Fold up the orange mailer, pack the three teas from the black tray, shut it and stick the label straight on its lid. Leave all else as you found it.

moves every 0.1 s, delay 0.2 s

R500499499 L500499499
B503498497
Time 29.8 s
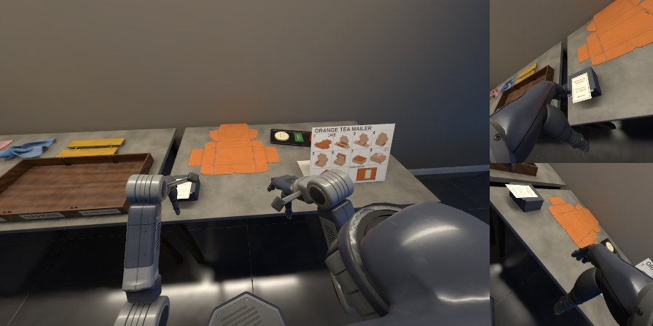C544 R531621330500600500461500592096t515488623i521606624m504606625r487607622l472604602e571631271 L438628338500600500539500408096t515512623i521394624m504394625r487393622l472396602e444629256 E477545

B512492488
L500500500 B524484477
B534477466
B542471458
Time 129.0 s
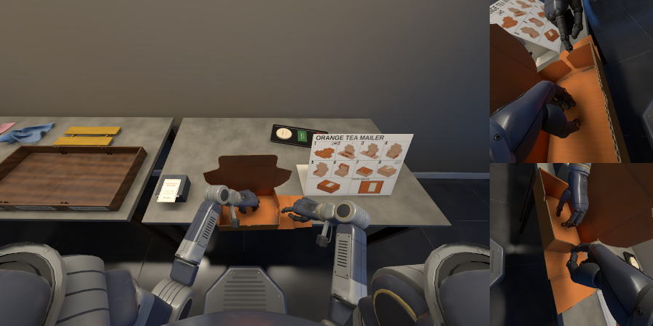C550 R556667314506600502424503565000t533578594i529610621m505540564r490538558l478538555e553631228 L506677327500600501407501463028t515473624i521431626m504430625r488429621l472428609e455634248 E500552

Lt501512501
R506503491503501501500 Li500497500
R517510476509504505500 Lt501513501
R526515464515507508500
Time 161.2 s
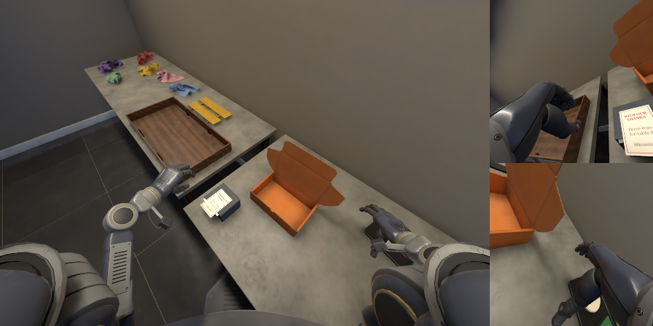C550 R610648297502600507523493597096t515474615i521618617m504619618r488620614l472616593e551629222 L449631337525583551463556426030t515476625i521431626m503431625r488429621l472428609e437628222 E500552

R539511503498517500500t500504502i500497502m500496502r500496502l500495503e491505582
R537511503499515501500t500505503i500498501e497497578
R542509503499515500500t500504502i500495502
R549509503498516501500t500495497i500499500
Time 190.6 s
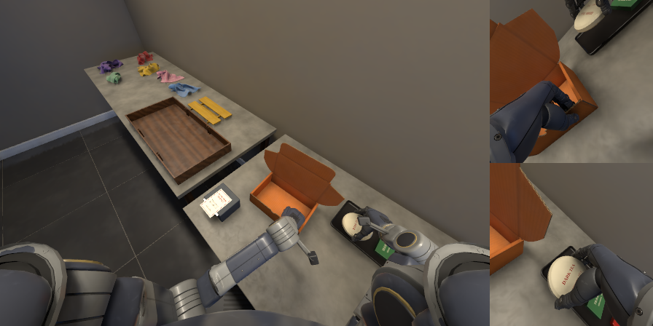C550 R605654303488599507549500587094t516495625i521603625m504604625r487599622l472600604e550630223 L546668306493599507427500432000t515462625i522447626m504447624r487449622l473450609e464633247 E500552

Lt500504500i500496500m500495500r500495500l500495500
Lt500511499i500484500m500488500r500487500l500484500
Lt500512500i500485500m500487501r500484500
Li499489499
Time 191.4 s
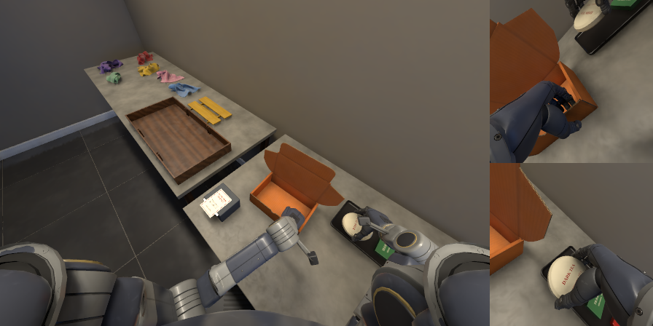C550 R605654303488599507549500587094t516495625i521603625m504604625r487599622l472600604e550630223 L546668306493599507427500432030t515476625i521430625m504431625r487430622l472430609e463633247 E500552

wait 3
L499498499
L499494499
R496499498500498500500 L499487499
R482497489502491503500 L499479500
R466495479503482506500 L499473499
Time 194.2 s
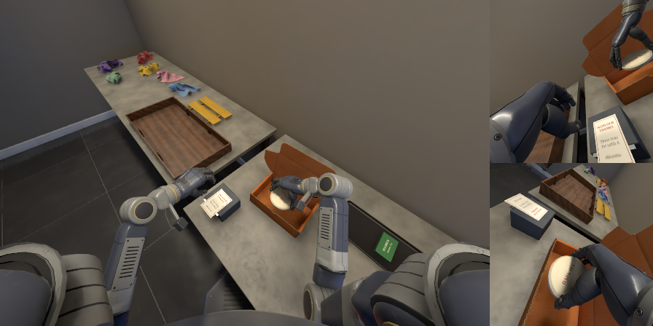C550 R539650329493600494438500579094t516495625i521603625m504605625r487600622l472600604e551634246 L465632332527588539448548429030t515476625i521431625m504431625r487430622l472428609e428627224 E500552

L478499505503493498500e500498495
Le500500498
hold
hold
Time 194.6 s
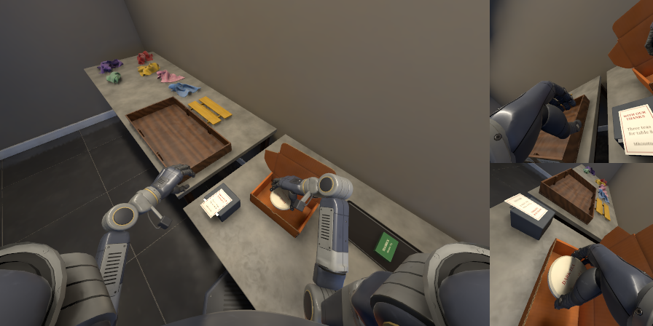C550 R539650329493600494439500579094t516495625i521603625m504605625r487600622l472600604e551634246 L448631337525583550463556426030t515476625i521431625m504431625r487430622l472428609e427625219 E500552

hold
L500500499
R502510501
R504529504500500499500
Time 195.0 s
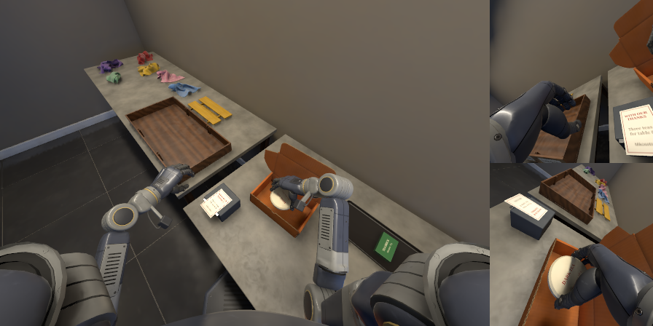C550 R539650329492600494439500579094t516495625i521603625m504605625r487600622l472600604e551634246 L448631337524583551463556426030t515476625i521431625m504431625r487430622l472428609e427625219 E500552

R506541505t499520502i499485503r501496500
R507543505501500499500
R506537505
R504528503
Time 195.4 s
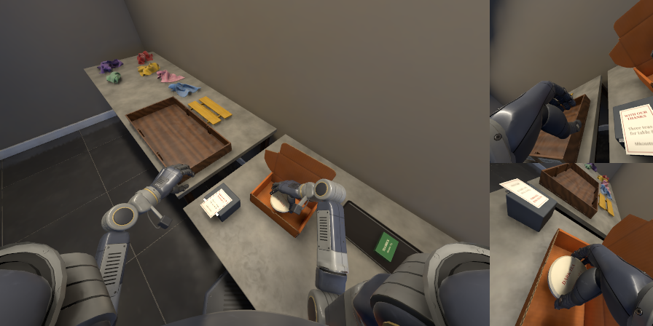C550 R541663331493600493439501579094t516495625i521603625m504604625r487599622l472600604e553634243 L448631337524583550463556426030t515476625i521431625m504431625r487430622l472428609e427625219 E500552

R502520501
R502515501
R502510500
hold
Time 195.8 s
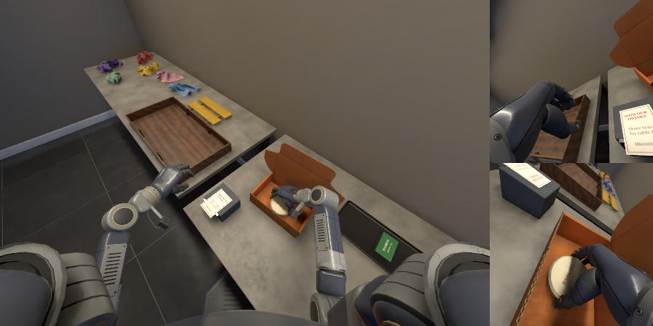C550 R543674332494600494439501579094t516495625i521603625m504604625r487599622l472600604e554634241 L448631337524583550463556426030t515476625i521431625m504431625r487430622l472428609e427625219 E500552

Ri499486503r501498500
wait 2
Rt500510502i499493502m500498500r500498500
Rt501500500i499500500m499500500r500499500
R500501499t500499500i500501500m500502500r500501500l500501499
Rt500498500i500502500m500503500r500503500l500502499
Rt500497499i500503499m500504499r500505500l500504498
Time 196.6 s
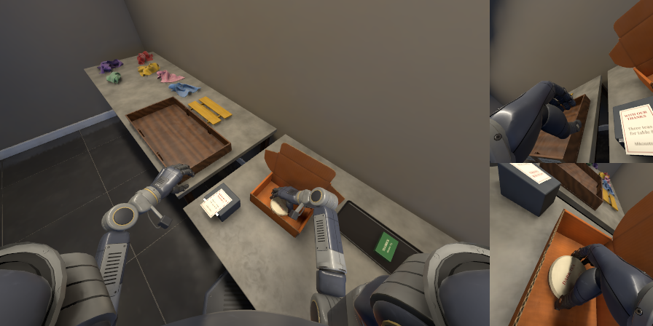C550 R543677333494600495439500579095t516494625i522604625m504605625r488600621l472600604e554634241 L448631337524583550463556426030t515476625i521431625m504431625r487430622l472428609e427625219 E500552

Rt500493497i500507496m500509496r500510498l500507496
Rt499491496m500509495r500509497l500504497
Ri500503498m500505497l500504497
Ri500504498m500499501r500503499
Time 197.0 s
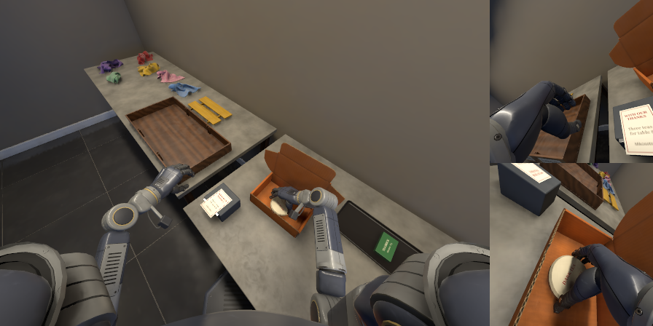C550 R543677332494600495439501579096t516489623i522608623m504609624r488605621l472604602e554634241 L448631337524583550463556426030t515476625i521431625m504431625r487430622l472428609e427625219 E500552

hold
hold
hold
Rt500501500m500499500l500501500
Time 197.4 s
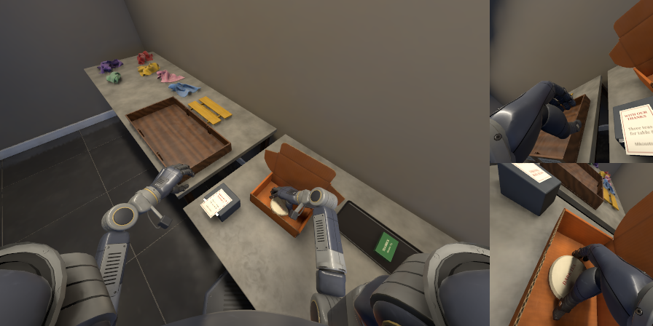C550 R543677332494600494439501579096t515482620i521608623m504613622r488612619l472608599e554634241 L448631337524583550463556426030t515476625i521431625m504431625r487430622l472428609e427625219 E500552

Rt500501500
hold
hold
R500492499
R499478498
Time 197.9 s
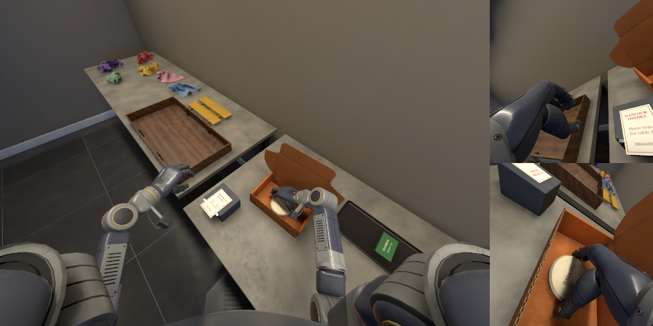C550 R543677332494600494439501579096t515483620i521609623m504611622r488612619l472609599e554634241 L448631337524583550463556426030t515476625i521431625m504431625r487430622l472428609e427625219 E500552

R497463496501500499500
R494453493502500498500
R492453491502500498500
R491459489502500498500
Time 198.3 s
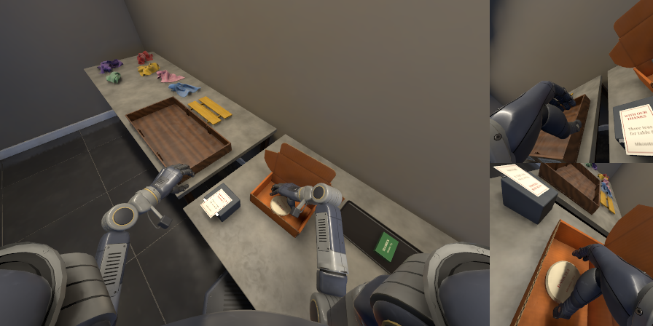C550 R542666331495600496439501579096t515483620i521609623m504611622r488612619l472609599e554634241 L448631337524583550463556426030t515476625i521431625m504431625r487430622l472428609e427625219 E500552

R496472486500501498500
R507488480498502500500
R522498471497505501500
R536500461495508501500e519493463
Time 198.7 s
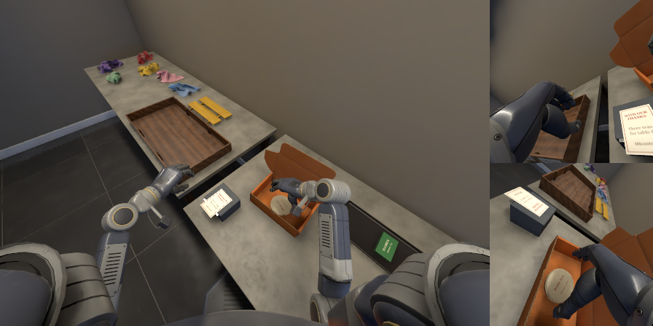C550 R540650326498600497440501580096t515483620i521609623m504611622r488612619l472609599e554634241 L448631337524583550463556426030t515476625i521431625m504431625r487430622l472428609e427625219 E500552

R543500455494509502500
R544500455494510502500
R542500460494511501500
R537500466494511501500
